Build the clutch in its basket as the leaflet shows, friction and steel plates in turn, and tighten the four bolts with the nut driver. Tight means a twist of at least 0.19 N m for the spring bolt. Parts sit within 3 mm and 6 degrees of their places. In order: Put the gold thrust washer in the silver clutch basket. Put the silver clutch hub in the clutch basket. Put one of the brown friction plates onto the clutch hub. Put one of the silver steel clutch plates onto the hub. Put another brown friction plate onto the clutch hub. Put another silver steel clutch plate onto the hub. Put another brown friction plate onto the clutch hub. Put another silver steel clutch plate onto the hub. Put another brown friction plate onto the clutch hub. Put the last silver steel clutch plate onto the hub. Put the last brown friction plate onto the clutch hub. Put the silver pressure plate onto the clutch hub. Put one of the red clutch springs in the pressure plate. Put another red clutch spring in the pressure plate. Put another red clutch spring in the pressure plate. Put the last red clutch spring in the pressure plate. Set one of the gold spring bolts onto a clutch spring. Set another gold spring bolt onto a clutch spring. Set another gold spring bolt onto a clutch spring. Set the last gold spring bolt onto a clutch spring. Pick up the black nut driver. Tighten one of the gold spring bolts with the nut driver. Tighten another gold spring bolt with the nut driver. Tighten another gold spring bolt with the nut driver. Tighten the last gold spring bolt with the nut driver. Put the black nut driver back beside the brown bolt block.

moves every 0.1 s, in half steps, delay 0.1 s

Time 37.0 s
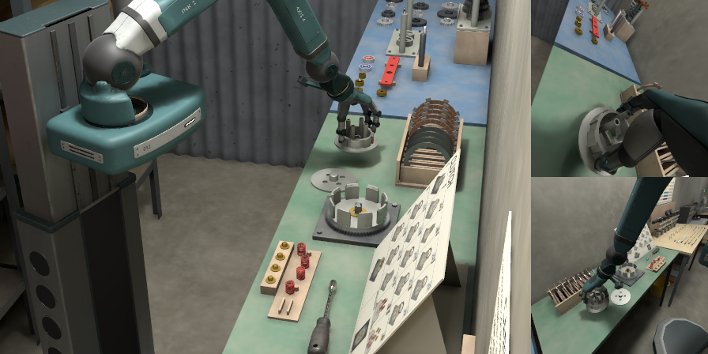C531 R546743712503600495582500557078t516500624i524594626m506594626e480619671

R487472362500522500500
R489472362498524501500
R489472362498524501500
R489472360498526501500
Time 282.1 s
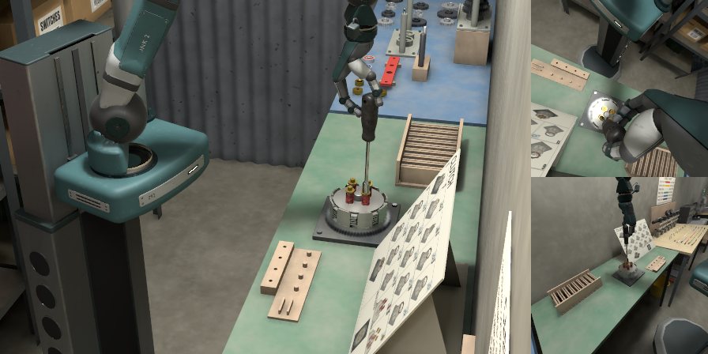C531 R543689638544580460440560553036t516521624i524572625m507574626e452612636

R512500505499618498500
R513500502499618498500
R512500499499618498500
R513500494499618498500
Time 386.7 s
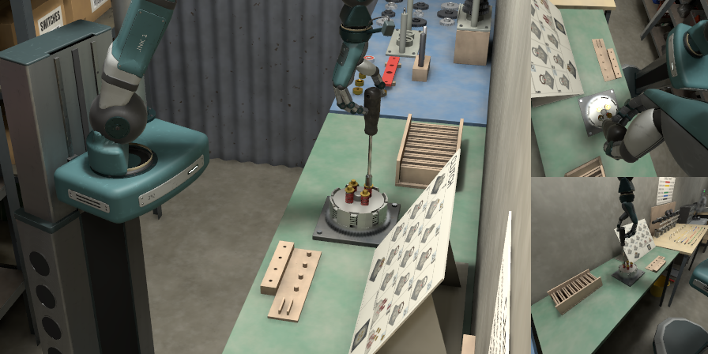C531 R545689645557581516423559478034t515523624i524570625m507575625e450611636

R502498499499496498500t500499500i500499500m500499500
R502496499499484498500t500498500i500502500m500502500
R503496497499466498500t500496500i500504500m500505500
R504494493499432498500t500492500i500509500m500508500
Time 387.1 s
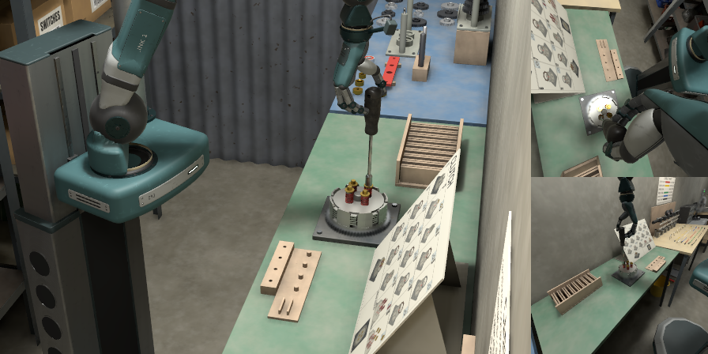C531 R546689645555580523426560469039t515520624i524573625m507577625e450611636

R505494490500402500500t500492500i500509500m500504500
R507496490500390500500i500506500
R510500493500386500500
R512500497499384498500
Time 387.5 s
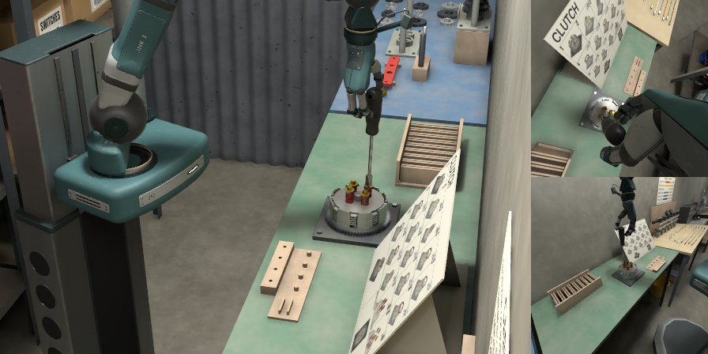C531 R546688644530580552460560431053t515513624i524581625m507581625e451611635

R512500499499384498500
R510500499500386500500
R511500503500386500500
R510500507500384500500
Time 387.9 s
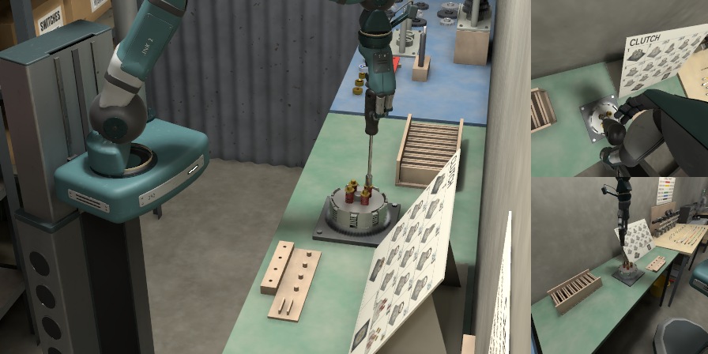C531 R546688644481580557524560424053t515513624i524581625m507581625e457614633

R509500508500384500500
R507500509500386500500
R507500510499384498500
R503500512500384500500
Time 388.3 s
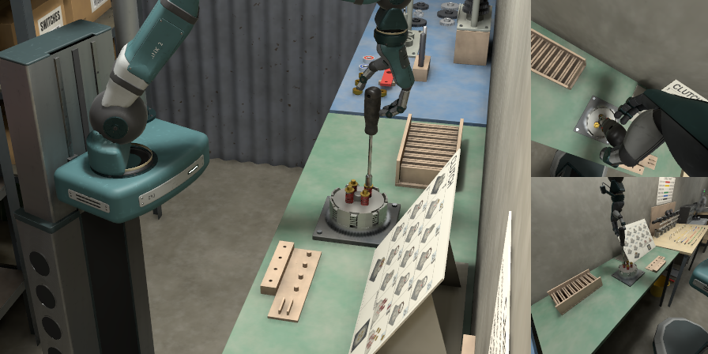C531 R547688645445580525572560467053t515513624i524581625m507581625e464618634

R499500513500384500500
R498500513500386500500
R495500512500386500500
R493500510500386500500
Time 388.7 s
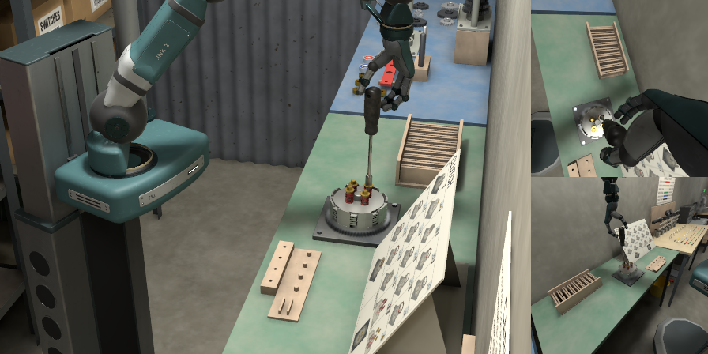C531 R547688646445580476573560532053t515513624i524581625m507581625e468621637

R492500509500386500500
R489500505500386500500
R487500504500384500500
R486498502500384500500
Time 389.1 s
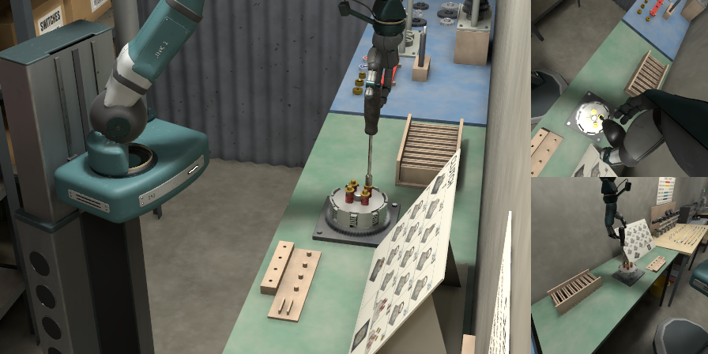C531 R546688646481580443526560576053t515513624i524581625m507581625e466619640

R487498499500384500500
R489500497501386502500
R488502495501386502500
R490504493500386500500
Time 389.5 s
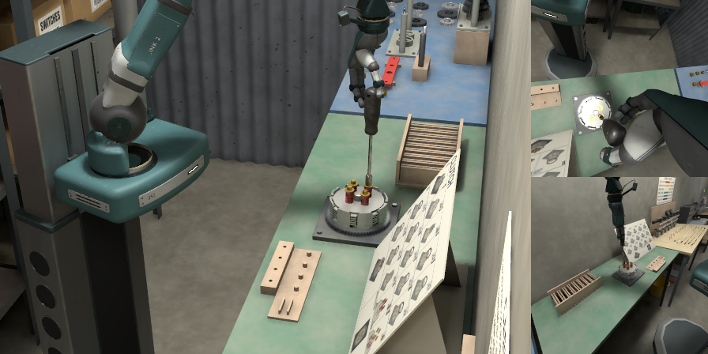C531 R546688646535580451454560565053t515513624i524581625m507581625e457614640

R491504490500386500500
R494504487500384500500
R497504488500392500500
R498502492501432502500
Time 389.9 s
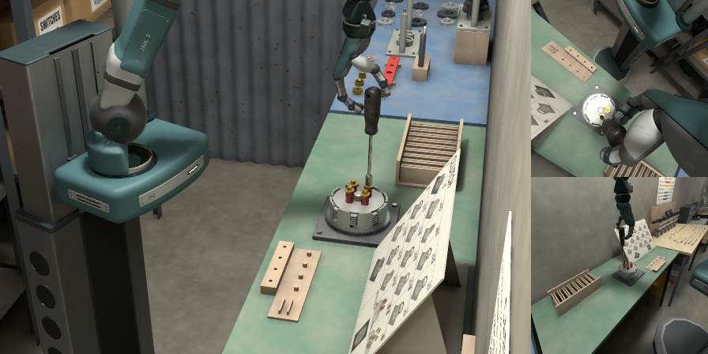C531 R545689645560580491421560512053t515513624i524581625m507581625e451611638

R499500498501474502500
R502500499500496500500
hold
hold
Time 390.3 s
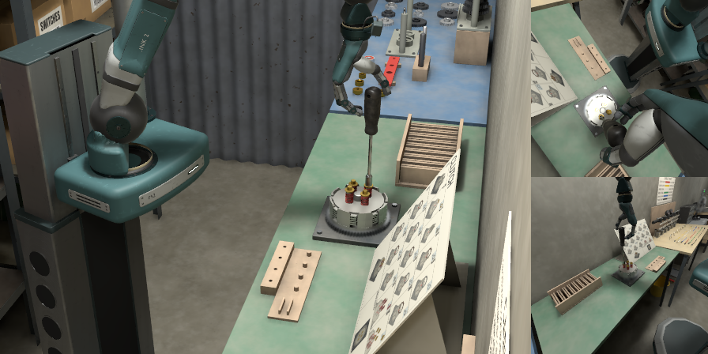C531 R545689645560580498420560502053t515513624i524581625m507581625e451611637

R498500501
hold
Rt500506500i500495500m500495500
hold
Ri500495500m500495500
